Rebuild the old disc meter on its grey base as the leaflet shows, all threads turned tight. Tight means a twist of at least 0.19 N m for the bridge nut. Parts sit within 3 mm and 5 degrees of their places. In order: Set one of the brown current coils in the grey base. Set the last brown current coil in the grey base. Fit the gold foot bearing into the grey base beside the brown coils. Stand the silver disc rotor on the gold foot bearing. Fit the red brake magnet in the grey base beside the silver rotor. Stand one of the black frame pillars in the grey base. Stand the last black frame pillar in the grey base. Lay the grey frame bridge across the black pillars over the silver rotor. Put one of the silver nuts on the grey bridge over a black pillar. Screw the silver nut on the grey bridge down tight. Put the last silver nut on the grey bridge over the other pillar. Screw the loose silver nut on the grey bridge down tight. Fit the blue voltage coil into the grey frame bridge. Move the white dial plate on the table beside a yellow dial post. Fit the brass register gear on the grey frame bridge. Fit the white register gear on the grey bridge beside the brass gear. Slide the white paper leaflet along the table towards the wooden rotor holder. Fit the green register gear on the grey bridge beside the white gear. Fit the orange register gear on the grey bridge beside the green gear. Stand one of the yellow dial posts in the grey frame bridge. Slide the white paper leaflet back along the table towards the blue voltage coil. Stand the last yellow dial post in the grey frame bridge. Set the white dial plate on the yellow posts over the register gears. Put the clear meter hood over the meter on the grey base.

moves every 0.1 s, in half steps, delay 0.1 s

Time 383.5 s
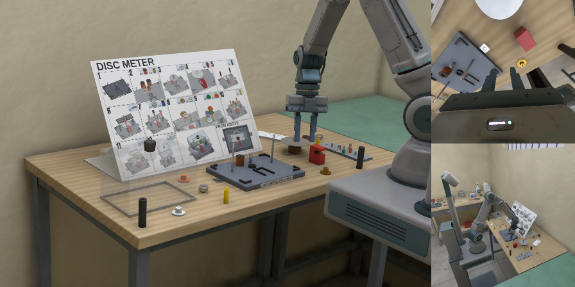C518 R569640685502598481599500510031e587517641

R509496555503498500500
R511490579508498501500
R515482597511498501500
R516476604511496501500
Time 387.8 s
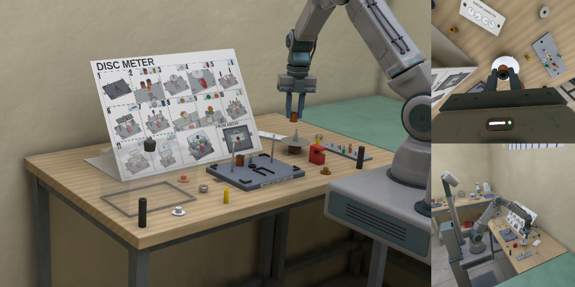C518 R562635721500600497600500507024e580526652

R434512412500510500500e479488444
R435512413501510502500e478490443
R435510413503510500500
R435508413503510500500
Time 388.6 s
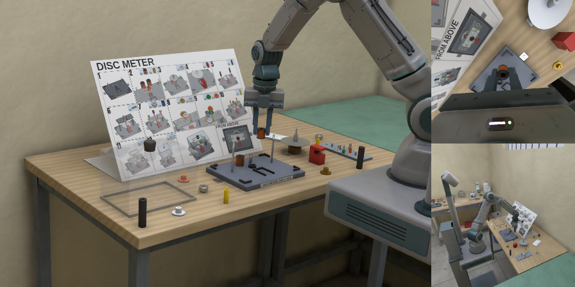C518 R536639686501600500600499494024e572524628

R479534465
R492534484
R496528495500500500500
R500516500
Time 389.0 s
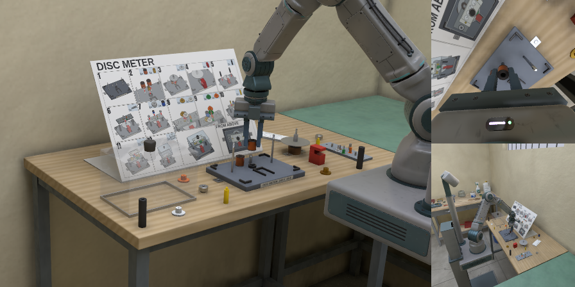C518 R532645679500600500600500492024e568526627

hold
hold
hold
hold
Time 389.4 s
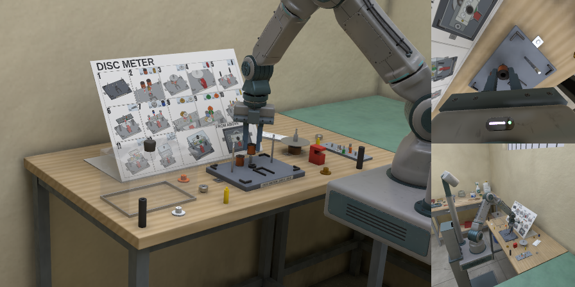C518 R532647679500600500600500492024e568527628

R500502500
R500504500
R500508500
R500510500
R500510500
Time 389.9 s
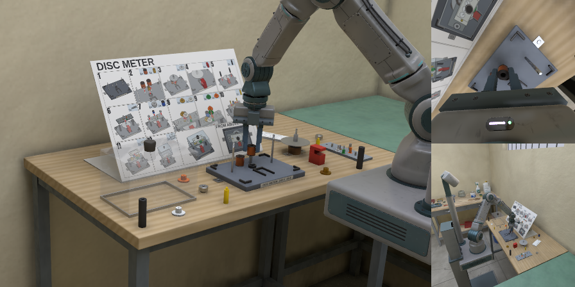C518 R532648679500600500600500492024e567527628

R500510500
R500510500
R500510500
R500510500
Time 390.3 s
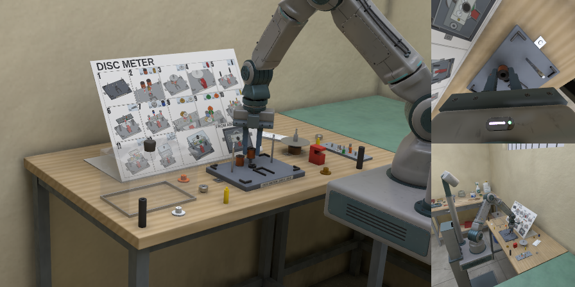C518 R532651679500600500600500492024e566529629

R500510500
R500510500
R500510500
R500510500
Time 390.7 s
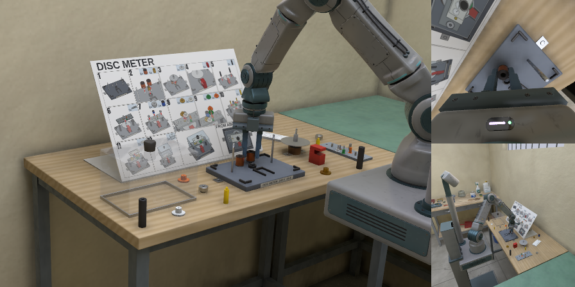C518 R532653679500600500600500492024e565530630

R500508500
R501504502
hold
hold
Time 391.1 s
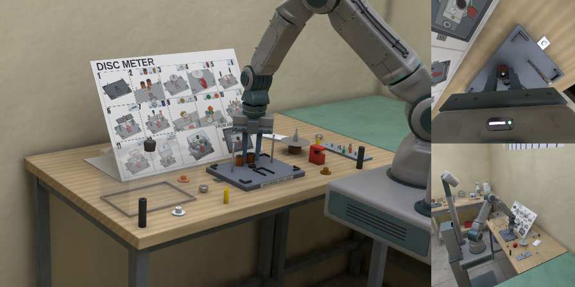C518 R532654679500600500600500492024e565530630

R500500500
R500500500500500500510
R500500500500500500507
R500498500
R500486500
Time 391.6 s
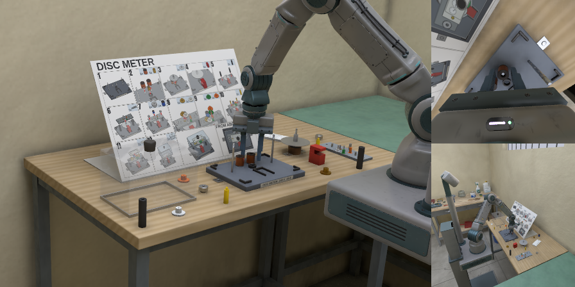C518 R532654679500600500600500492031e565530630

R500470500
R501448504500502500500
R503434513497504500500
R507436533493508501500
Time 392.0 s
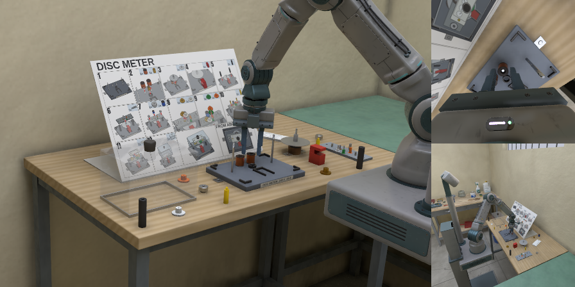C518 R532646680500600500600500492031e569526628

R512448555487514500500e513496528
R524462576483520501500
R535472588480524504500
R545480595478526505500
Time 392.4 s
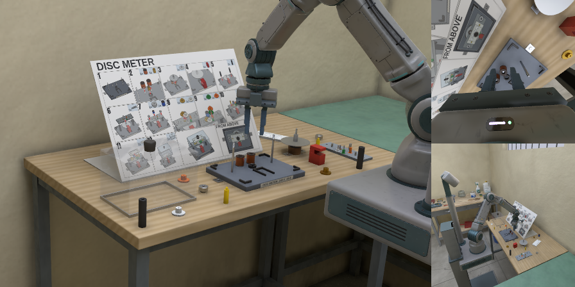C518 R535636692499600491598499480031e572526638

R548486595477526506500
R542492598478526508500
R535496601479528509500
R520500605479528509500
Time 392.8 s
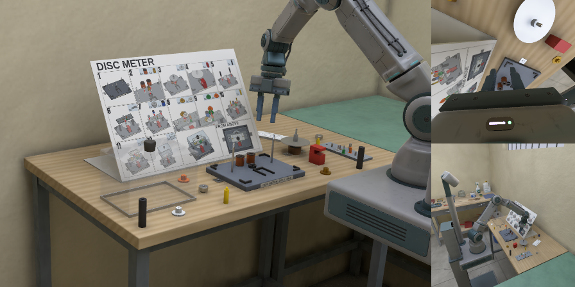C518 R544633712491597476593500463031e575533657

R502506605481528511500
R481514602482528513500
R462522595482528513500
R442536580482526513500
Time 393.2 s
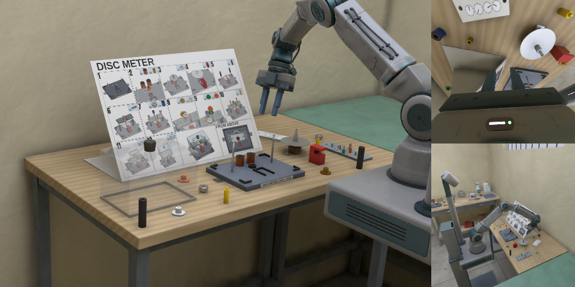C518 R544635733478591466583500445031e578550677

R432548562485524513500
R440558540491518511500
R455560522495510507500
R475552508498504504500e492552512
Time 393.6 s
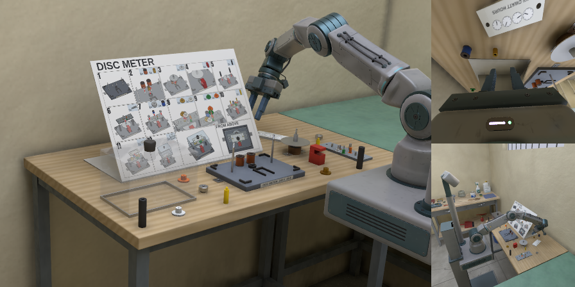C518 R532645745466586461575499434031e580570689

R490536503
R497516500
hold
hold
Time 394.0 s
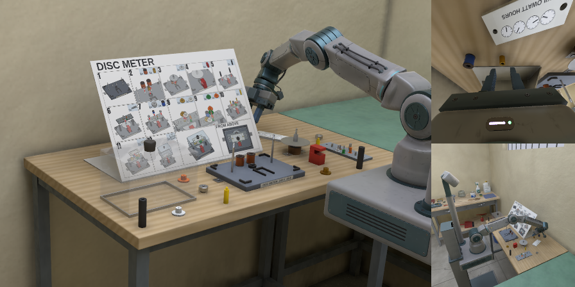C518 R530651745465585461574499433031e579574690

R500500500
R500502500
R501512502
R503522503
R504526502
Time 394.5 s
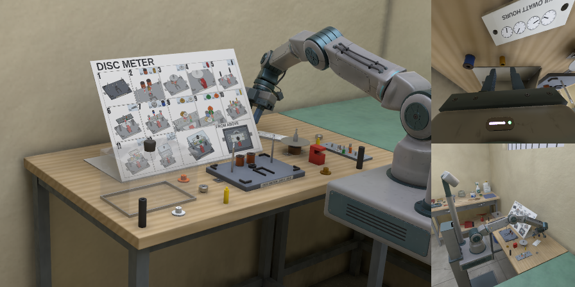C518 R530653745465585461574500433031e579576690

R501522502
R500514500
hold
R500500500501500502500
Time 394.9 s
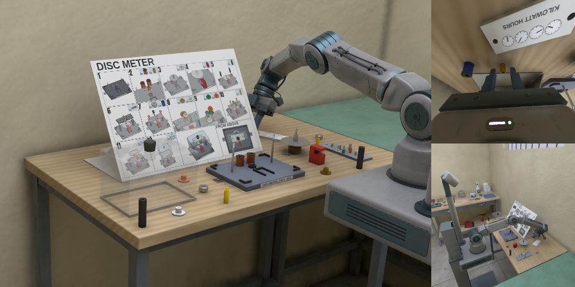C518 R530656746465585461574500433031e579578691

hold
hold
R500500500500500500479
hold
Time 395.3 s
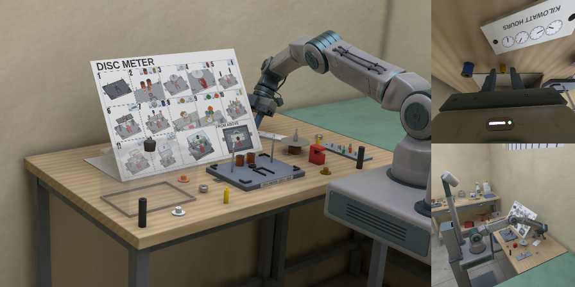C518 R530656746464585461574500433030e579577691

hold
hold
R500496500
R500484500500500500496
R502466499
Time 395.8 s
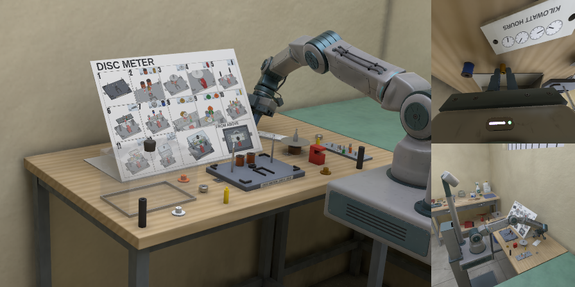C518 R530656746464585461574500433013e579576690

R508440494
R514418488497496500500
R528406477496486501500
R537406466497474503500
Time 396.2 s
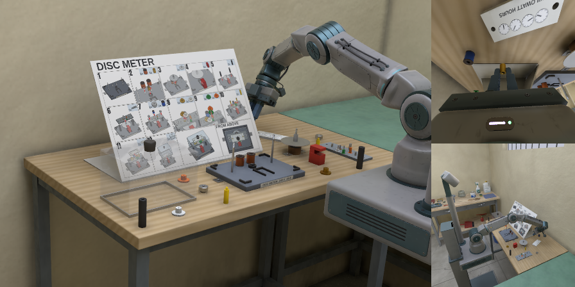C518 R532643744465585460575500434013e581566688

R541418455495466504500
R538432445494460502500
R531446437493458501500e493458470
R525454430496458501500
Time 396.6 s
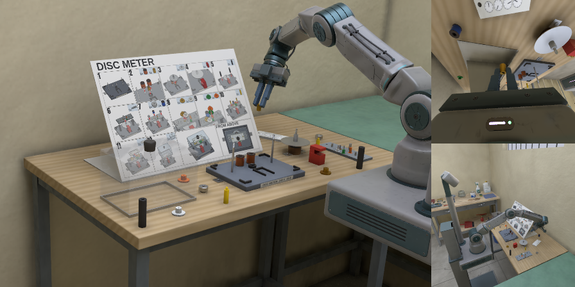C518 R540627735474583450589500454013e582554683

R517464421496460501500
R508470415496460501500
R499480412497458500500
R491488411499458498500
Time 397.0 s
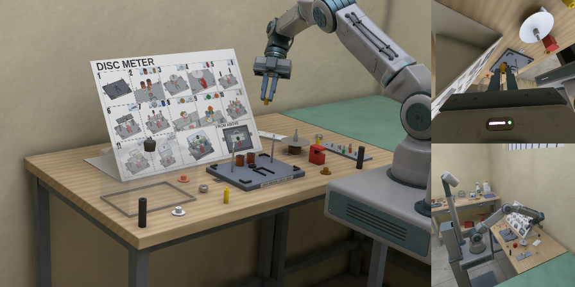C518 R543620719488581443598501481013e579544673

R485496411499460498500
R482500413500460500500
R481508414503460500500
R476516416503460500500
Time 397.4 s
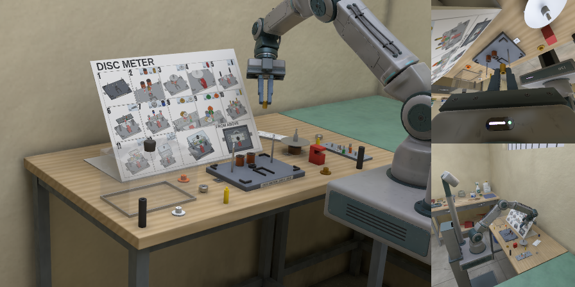C518 R540619700505581442600500510013e574537661

R476524418503460500500
R477532423504460502500
R481540424504460502500
R484548428504460502500e472500451
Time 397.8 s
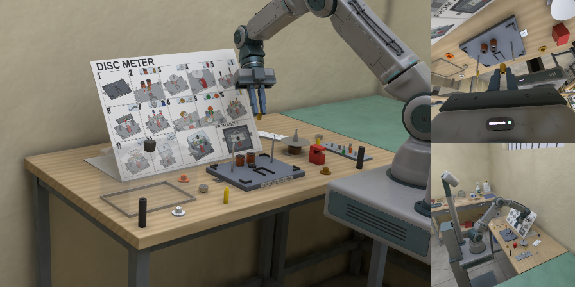C518 R536625684521583448593500538013e570535652

R490564435504462502500
R495576444504464502500
R499580462503474500500
R499576480501484502500
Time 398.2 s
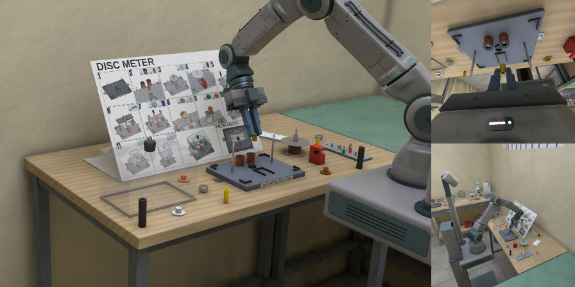C518 R534638671533584457579500561013e563538645

R499560493
R502538499501498502500
R500518500
hold
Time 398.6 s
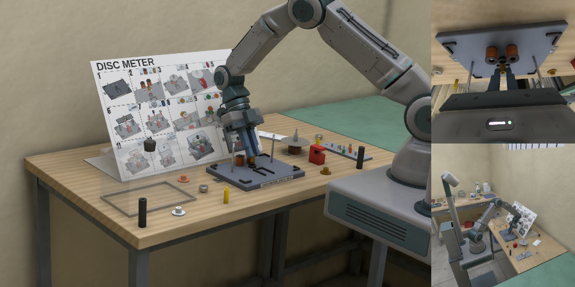C518 R534649669534585460576500564013e560542646

R500500500
hold
hold
hold
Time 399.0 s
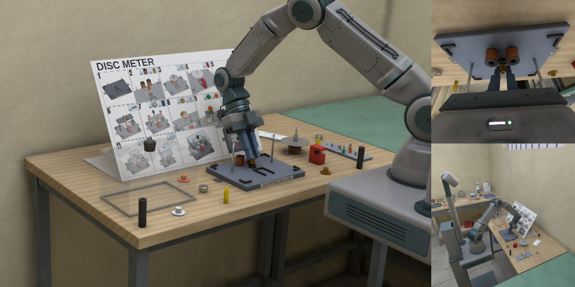C518 R534650669534585460577500564013e560542646

R501500502500500500490
R501502502
R501504502
R500508500
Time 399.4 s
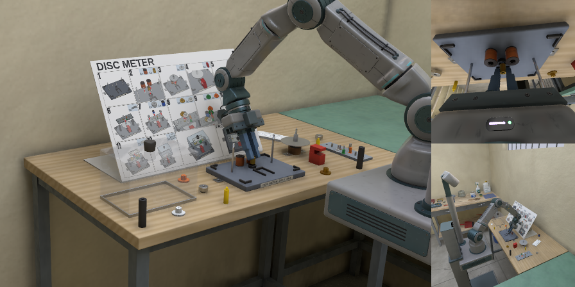C518 R534650669534585460577500564013e560542646

R500510500
R500512500
R500512500
R500516500
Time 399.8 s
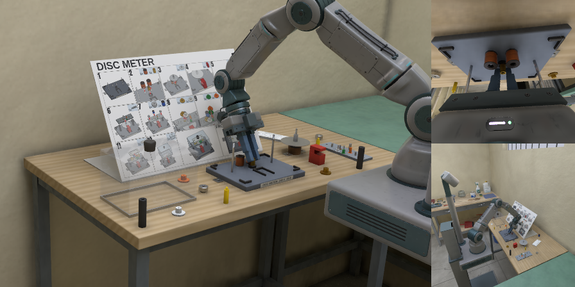C518 R534652669534585459577500564013e560543647

R500518500
R500520500
R500518500
R500518500
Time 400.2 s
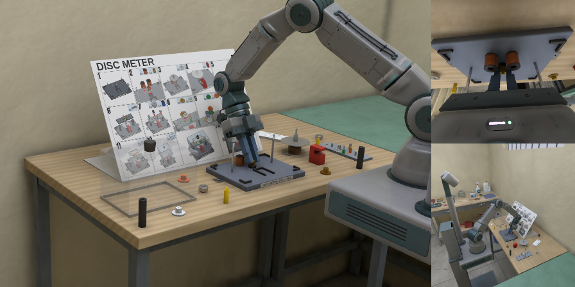C518 R534653669534585459576500565013e559544647

hold
hold
R500510500
R498506501500500500510
R498504501500500500508
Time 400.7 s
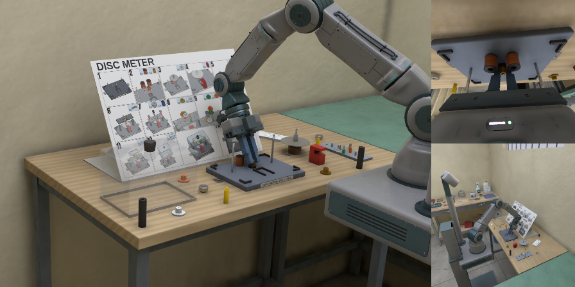C518 R534653670535585459576500565022e559545647

hold
hold
R500502500
R500490500
R501470502503500500500
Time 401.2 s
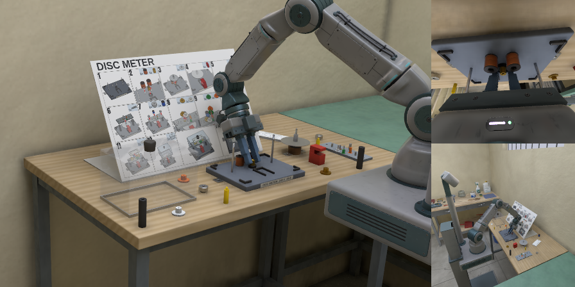C518 R534653670534584459576500565020e559544647

R505442506504500502500
R509422514507502505500
R523420530512502511500
R537428550517500514500e553438482
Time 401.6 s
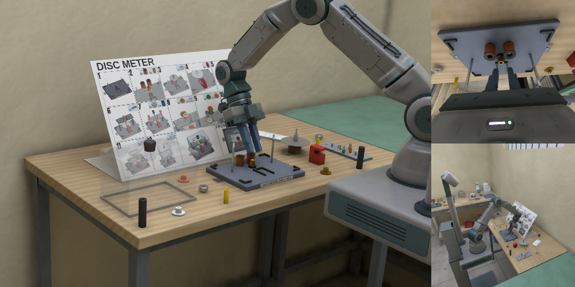C518 R535641671532587462577500564021e566534644

R552446571520500517500e554446489
R558464585523500518500e552454500
R565478594523500518500e553462510
R568486597524500519512
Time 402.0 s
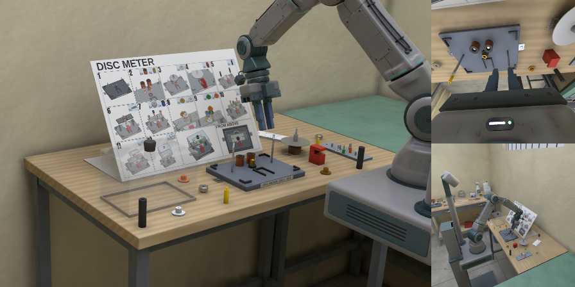C518 R545631686521595476577500564021e577524644

R568492597524500519500
R565494597524500519500
R564500592523500518500
R558508585520500515500
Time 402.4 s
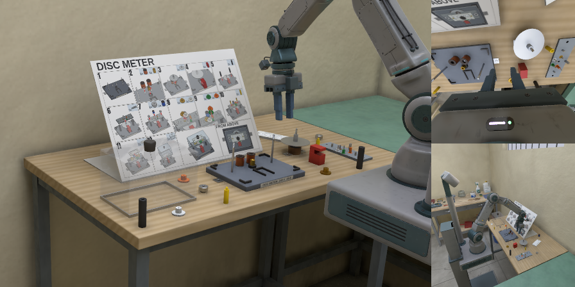C518 R559629706507599491577500564033e587520648

R545526564515500511500
R527538542508500506500
R514540520504500502500
R504532507
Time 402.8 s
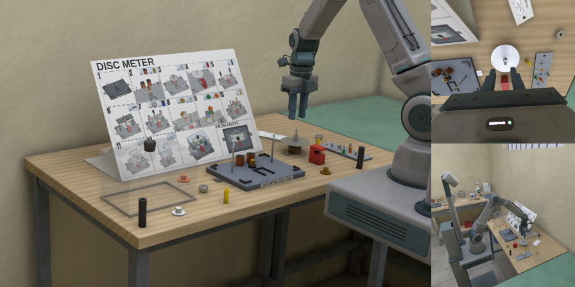C518 R567635718500600500577500564033e589522654

R500518500
hold
hold
hold
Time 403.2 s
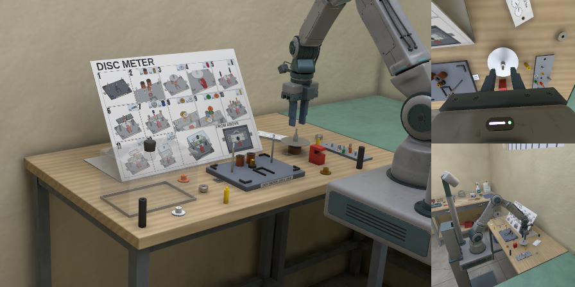C518 R567638719500600500577500564033e589522655

R500514497
R500528497
R502544499
R501548502
R500542500
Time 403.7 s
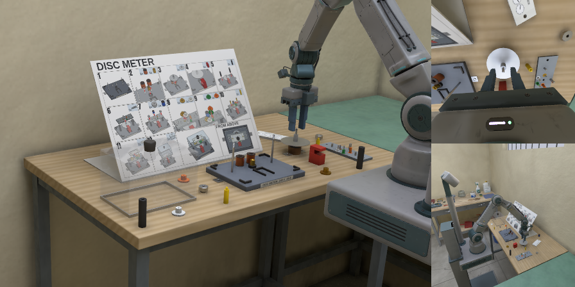C518 R568644718500600500577500564033e587526659

R497530500
R500516500
hold
hold
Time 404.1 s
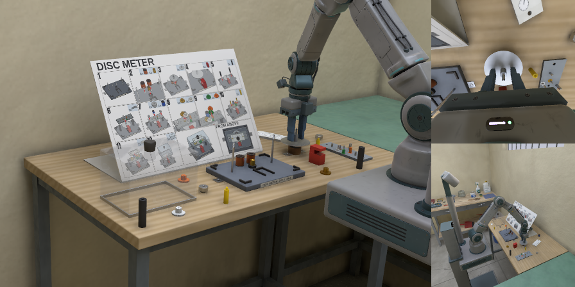C518 R567650719500600500577500564033e586528660

hold
R500500500500500500477
hold
hold
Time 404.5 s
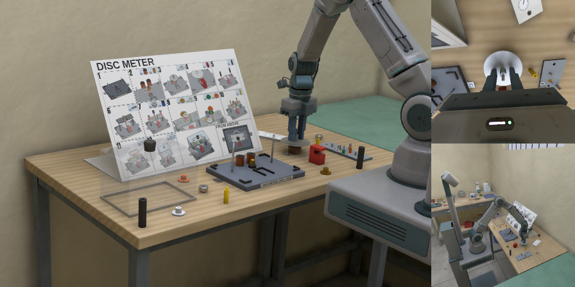C518 R568650719500600500577500564013e586528660

hold
R500498500
R500486500
R499470498e503486485
R499448498e509476474
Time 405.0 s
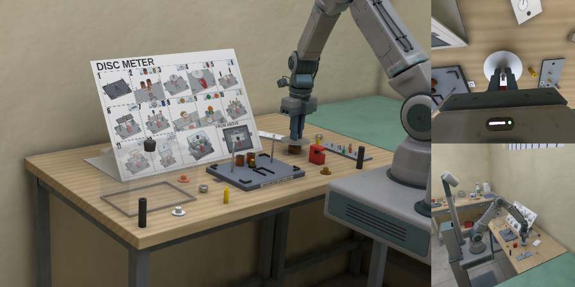C518 R567647718500600500577500564013e586526659

R496434495e514472467
R485434482e514470460
R473444465e510472455
R454456442497500500500e502474449
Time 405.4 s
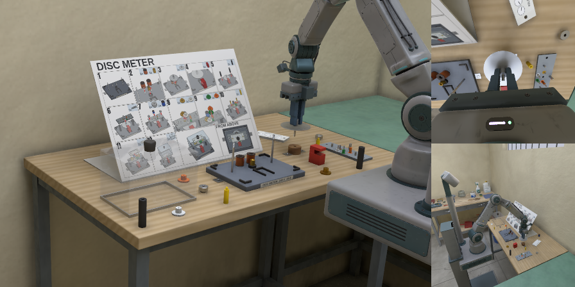C518 R565635715500600501577500564013e589520651

R443466425
R437478415
R435488413499498498500
R433492413
